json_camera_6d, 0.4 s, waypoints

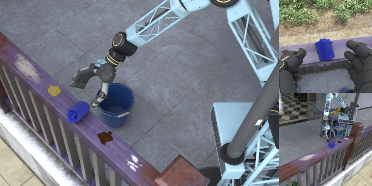R -231 2 1457, -62 74 28, -59 -67 45, 100, tips 0 -63 176, 30 60 178, 0 60 178, -30 60 178. Camera 2263, 6 -59 -81
{"arm": {"position": [-0.231, 0.002, 1.457], "rotation": [-0.519, -0.111, -0.847, -0.592, -0.669, 0.450], "gripper": 0.100, "thumb": [0.000, -0.063, 0.176], "index": [0.030, 0.060, 0.178], "middle": [0.000, 0.060, 0.178], "ring": [-0.030, 0.060, 0.178]}}

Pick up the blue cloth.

{"arm": {"position": [-0.243, 0.024, 1.472], "rotation": [-0.519, -0.111, -0.847, -0.590, -0.670, 0.450], "gripper": 0.089, "thumb": [0.000, -0.057, 0.176], "index": [0.030, 0.055, 0.178], "middle": [0.000, 0.055, 0.178], "ring": [-0.030, 0.055, 0.178]}}
